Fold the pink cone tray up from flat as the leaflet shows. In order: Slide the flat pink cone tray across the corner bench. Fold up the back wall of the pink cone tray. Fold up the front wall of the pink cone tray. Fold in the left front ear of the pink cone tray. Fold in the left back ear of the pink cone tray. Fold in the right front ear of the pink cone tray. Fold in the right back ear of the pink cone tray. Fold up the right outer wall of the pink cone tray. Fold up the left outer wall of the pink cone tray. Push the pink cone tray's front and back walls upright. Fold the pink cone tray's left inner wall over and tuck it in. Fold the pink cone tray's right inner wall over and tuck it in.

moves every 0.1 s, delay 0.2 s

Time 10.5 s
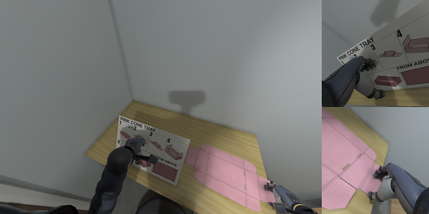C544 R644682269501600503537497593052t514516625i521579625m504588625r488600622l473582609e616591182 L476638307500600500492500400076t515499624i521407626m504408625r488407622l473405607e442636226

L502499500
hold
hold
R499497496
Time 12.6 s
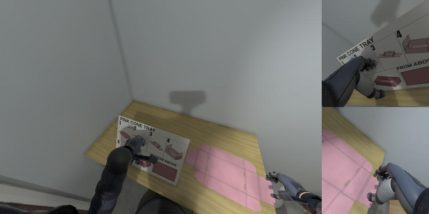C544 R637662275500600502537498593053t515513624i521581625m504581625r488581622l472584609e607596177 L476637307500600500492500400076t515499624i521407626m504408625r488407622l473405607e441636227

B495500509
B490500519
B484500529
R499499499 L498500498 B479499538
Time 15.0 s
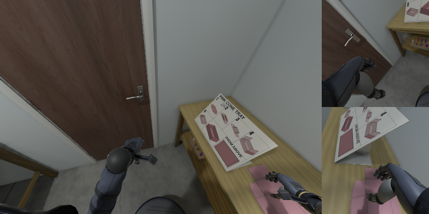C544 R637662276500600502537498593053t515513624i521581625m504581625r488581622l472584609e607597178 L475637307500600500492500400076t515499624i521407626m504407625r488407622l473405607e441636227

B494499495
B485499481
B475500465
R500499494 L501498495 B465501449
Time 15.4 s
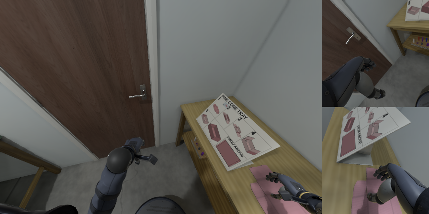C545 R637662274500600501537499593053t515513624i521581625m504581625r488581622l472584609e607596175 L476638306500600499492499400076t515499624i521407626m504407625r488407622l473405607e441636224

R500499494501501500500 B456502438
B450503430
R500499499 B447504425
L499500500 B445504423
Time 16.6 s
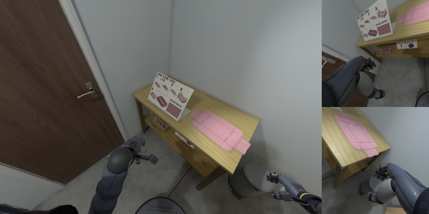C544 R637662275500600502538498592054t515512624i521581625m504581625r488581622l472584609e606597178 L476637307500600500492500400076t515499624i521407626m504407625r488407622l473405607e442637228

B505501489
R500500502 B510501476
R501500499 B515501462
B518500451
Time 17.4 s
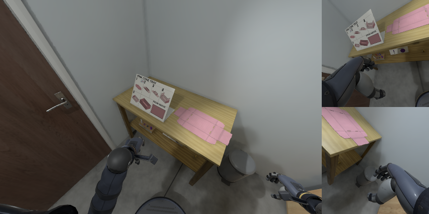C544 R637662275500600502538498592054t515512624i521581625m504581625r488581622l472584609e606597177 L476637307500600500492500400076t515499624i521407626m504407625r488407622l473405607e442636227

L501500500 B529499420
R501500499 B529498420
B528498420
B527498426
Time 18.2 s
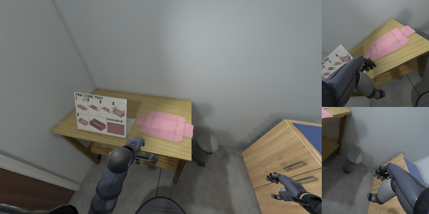C544 R637662275500600502538498593054t515512624i521581625m504581625r488581622l472584609e606596176 L476637307500600500492500400076t515499624i521407626m504407625r488407622l473405607e442636226

B510500473
R500499500 L499500499 B506500487
R499499501 L498500499
hold
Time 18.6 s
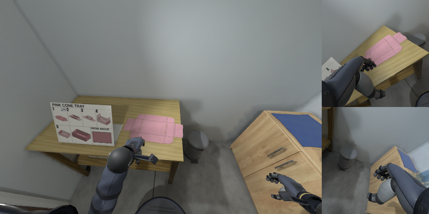C544 R637662275500600502538498593054t515512624i521581625m504581625r488581622l472584609e606596177 L476637307500600500492500400076t515499624i521407626m504407625r488407622l473405607e441636227

hold
R500500500
hold
hold
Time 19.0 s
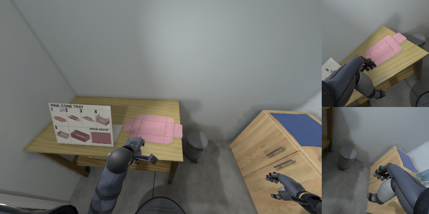C544 R637662275500600502538498593054t515512624i521581625m504581625r488581622l472584609e606597177 L476637307500600500492500400076t515499624i521407626m504407625r488407622l473405607e441636227

hold
hold
R484501517499498500500t500496500i500504500m500504500r500504500l500504500
R468503535499496500500t500489500i500511500m500511500r500512500l500510498
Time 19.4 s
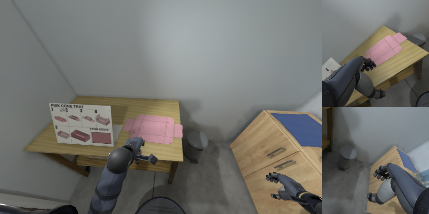C544 R637662275500600502538498593054t515512624i521581625m504581625r488581622l472584609e606597177 L476637307500600500492500400076t515499624i521407626m504407625r488407622l473405607e441636226

R463503542499495500500l500509498
R462503542498495500500 L499501504
R462502541498495500500 L493506518500501501500e479501523
R463502540499495501500m500501500 L487512533499502503500e462499541
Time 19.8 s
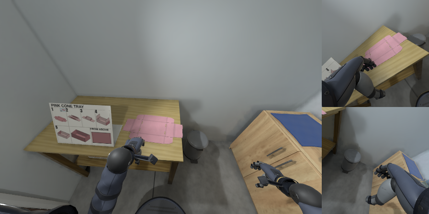C544 R622664292500600499532500595074t515502624i521591625m504591625r488593622l472594607e607608189 L476638307500600500492500400076t515499624i521407626m504407625r488407622l473405607e441636227

R462503541499495501500 L482515541499502504500e470496540
R462503541499495500500 L482515542499502504500e484496531
R463503540499495500500 L484514540499502503500
R464503540499495501500 L484514539499502503500
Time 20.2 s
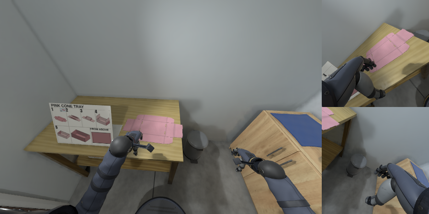C544 R605665310500600497524503597076t515501624i521592625m504592625r488593622l472594607e607618207 L469644323494600498489498401076t515499624i521407626m504407625r488407622l473405607e430635243

R464502540499495501500 L484514540500502504500
R463502540499495500500 L484514541500502504500
R462503541499495500500 L483515541500502504500
R463503541499495501500 L483515540500502504500
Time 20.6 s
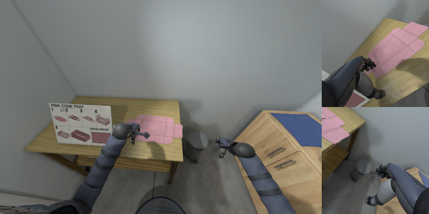C544 R589666328500600495517505598076t515501624i521592625m504592625r488593622l472594607e601626228 L461650341489599497486495401076t515499624i521407626m504407625r488407622l473405607e427633255

R463502540499495501500 L484514539500502503500
R463502539499495500500 L484514540500503503500
R463503540499495500500 L484515540500503504500
R463503540499495500500 L484515540500502504500
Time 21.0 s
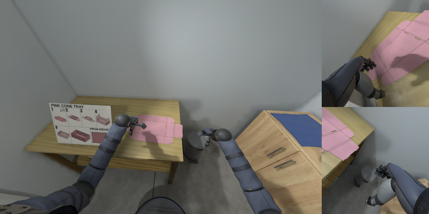C544 R572668346500600492509508599076t515501624i521592625m504592625r488593622l472594607e590629248 L454657359483598496483493402076t515499624i521407626m504407625r488407622l473405607e426629268

R463503540499495500500 L484515540499502504500
R463503540499495501500 L485514540499502504500
R463502540499495501500e479482544 L485514540500502504500
R463502540499495500500e479477544 L485515540500503504500
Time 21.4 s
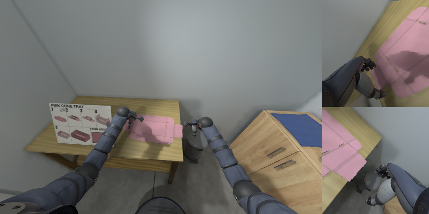C544 R556669364500599490501510599076t515501624i521592625m504592625r488593622l472594607e578625268 L446663377477597494481490402076t515499624i521407626m504407625r488407622l473405607e428623281

R464503540499496500500 L485515540500503504500
R466503537500496501500 L486514538500502504500
R479501523 L491508523
R493500507501499500500 L498502507501501501500
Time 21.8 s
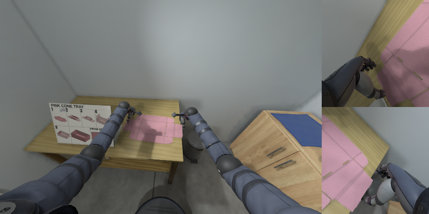C544 R540670381501599487494513599076t515501624i521592625m504592625r488593622l472594607e566614287 L439670395471596494478487403076t515499624i521407626m504407625r488407622l473405607e433611297

hold
hold
hold
hold
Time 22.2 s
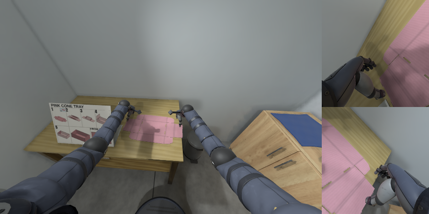C544 R538670383501599488493512599076t515501624i521592625m504592625r488593622l472594607e564612289 L438670397471595495478488403076t515499624i521407626m504407625r488407622l473405607e434610299

R500501501
L501500500
hold
hold
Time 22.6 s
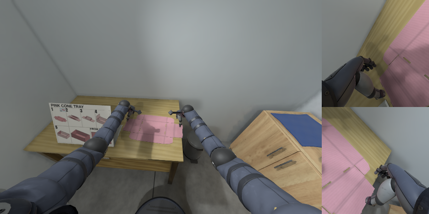C544 R538671383501599488493512599076t515501624i521592625m504592625r488593622l472594607e564612289 L438670397470595495478488403076t515499624i521407626m504407625r488407622l473405607e434610299

hold
hold
R500516498 L501516498
R500530495 L502529496
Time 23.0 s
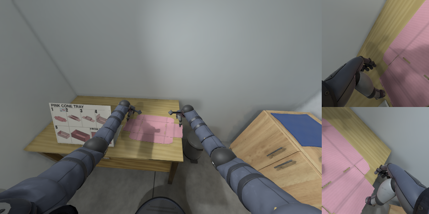C544 R538671383501599488493512599076t515501624i521592625m504592625r488593622l472594607e564612289 L438670397470595495478488403076t515499624i521407626m504407625r488407622l473405607e434610299

R498527494 L502527495
R497516495 L501516494
R496507490500501500500 L501508489
R495502484 L502503482
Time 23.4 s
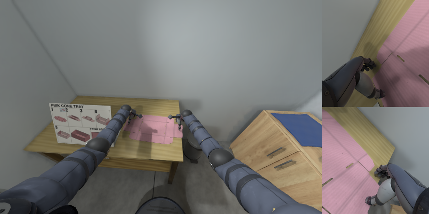C544 R537681381501599488493512599076t515501624i521592625m504592625r488593622l472594607e562613287 L439681395470595495478488403076t515499624i521407626m504407625r488407622l473405607e436611298

R502501477500499500500 L507503473i501502500
R511501472 L512502465499499500500i501503500
R515501467499499500500 L515502460
R516501465499498500500e526516469 L514502459499499500500i501503500
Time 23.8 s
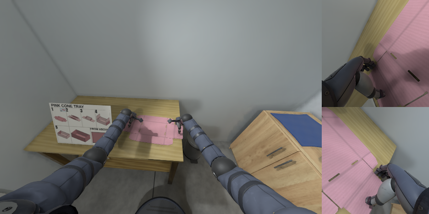C544 R538681372501599489493511599076t515501624i521592625m504593625r488593622l472594607e567621278 L443681385471596496478489403077t515499624i520406625m504407625r488407622l473405607e432620287

R516501465e530511471 L513502459498499497500
R515501465499498500500 L511502459497500494500i501503501
R514502465 L511502459496501492500
R514503465499499500500 L511502458496501492500i502503501
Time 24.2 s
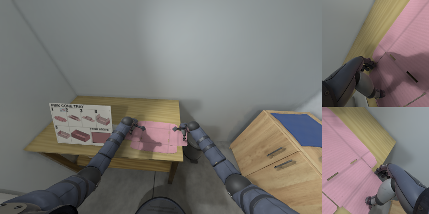C544 R545682357501599489490511599076t515501624i521592625m504592625r488593622l472594607e579627265 L448681367475597495478490403077t515499624i520407625m504407625r488407622l473405607e428628271

R515503464499498500500 L511503458496501493500
R515501465 L511503459496501493500
R515500466499498500500 L511503459496501492500i501501500
R514500468 L510503460496501492500
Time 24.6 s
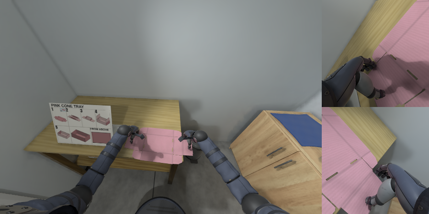C544 R551682341502599489488511599076t515501624i521592625m504592625r488593622l472594607e588629250 L454681350487599492476489404076t515499624i522408626m504407625r488407622l473405607e424632256

R510500475 L507503469497501495500
R506501484500499500500 L505503479498501497500
R502501491 L506502488498500498500i499500500
R499500496 L506502493498500498500
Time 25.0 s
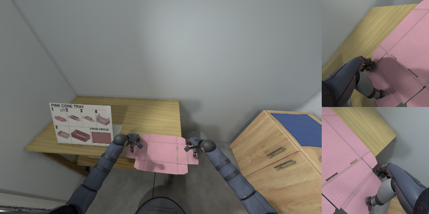C544 R556682330502599489486512598076t515501624i521592625m504592625r488593622l472594607e595628240 L458681337495599490473489404076t515499624i522409625m504407625r488407622l473405607e422633245

R498500498 L504502496
R499499500 Li501499500
R503493504 L499497502
R505485508 L498490507m500501500
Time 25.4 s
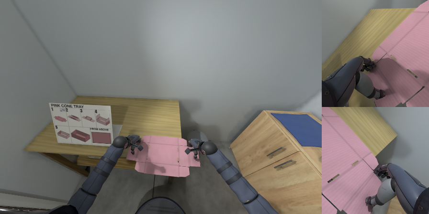C544 R555682328502599488486512598076t515501624i521592625m504592625r488593622l472594607e595628239 L459681335497599490473490404076t515499624i520408625m504407625r488407622l473405607e422634243

R498475510 L503478509
R491470509 L510470508
R492480505 L508479504
L503493501
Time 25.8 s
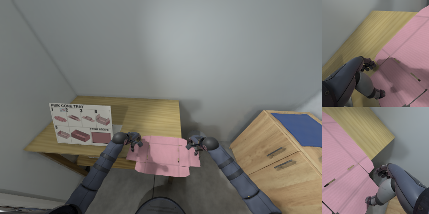C544 R555672332502599488486512598076t515501624i521592625m504592625r488593622l472594607e595627243 L461673338497599489473488404076t515499624i521408625m504408625r488407622l473405607e423633248

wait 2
R500500500
hold
R499499499 L500499500
L500498499
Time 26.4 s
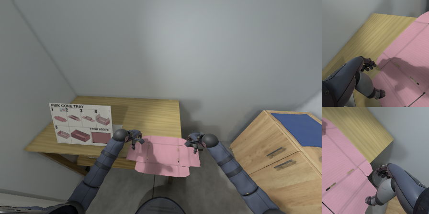C544 R554671332502599488486512598076t515501624i521592625m504592625r488593622l472594607e595627244 L462671338497599489473488404076t515499624i521408625m504408625r488407622l473405607e423633249

hold
hold
hold
R482501513496498500500t500510500i500490500m500491500r500492500l500492502 L519503488503501499500
R463502525492497499500t500513500i500487500m500488500r500488500l500489502 L538506477506502498500
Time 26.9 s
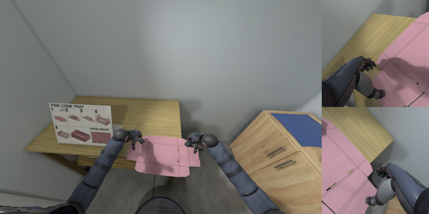C544 R554670332502599488486512598076t515501624i521592625m504592625r488593622l472594607e595628244 L462670338497599489473488404076t515499624i521408625m504408625r488407622l473405607e423633249

R456501530490496498500t500512500i500488500m500488500r500489500l500492501 L545507472507503498500
R456502530490496497500t500505500i500497500m500499500r500493500l500495500 L544507473507503498500e517504474
R456502529491496498500t501519497i499490499m500496499r500495500l500496500 L544507473507502498500e508501480
R457502528492496498500t500499500i500499500m500499500 L545507472507502498500e502500486
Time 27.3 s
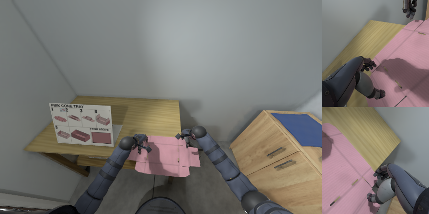C544 R539671342505597476481524595051t515514624i521579625m504580625r488581622l472583609e579627264 L477673329499600497470497405076t515499624i522408625m504408625r488407622l473405607e430636238

R457502529492496498500t501513498i500491499m500493499 L545507472507503498500e503500488
R460504527492497498500t499493501i500503500m500498500 L541508474506503497500e503500492
R475514514495498499500i500503501e474482523 L524511483506501497500e499499492
R492523501m500501501e496494507 L507514493507500497500
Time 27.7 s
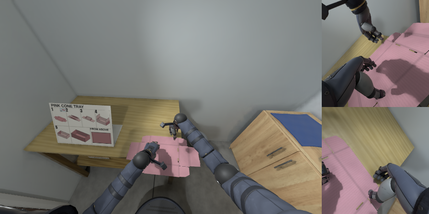C544 R519673354510592463477538590036t516524623i521572625m504577625r488578622l472580609e559617284 L497676317502600508466508406076t515499624i522408625m504408625r488407622l473405607e432636232

R501517497e504500500 L501513497507500497500
R502506496 L500510498507500497500
R501501484 L499505499505500498500
R499501474 L499502500501500500500
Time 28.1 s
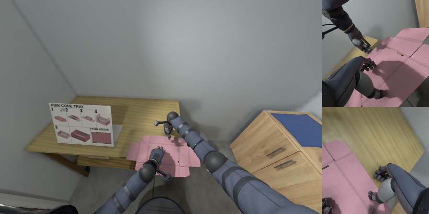C544 R515679356511591460476541588046t515517624i521577626m504577625r488577622l472580609e558616286 L502681314507598518467520408076t515499624i522408625m504408625r488407622l473405607e431635227

R498501481 L500501503493500503500
R500500493499500500500 L502502506486500505500
R500500500496500499500 L502504506483500506500e504503536
R498498501493500498500i500497499 L501507504483500506500m500497501e501501539
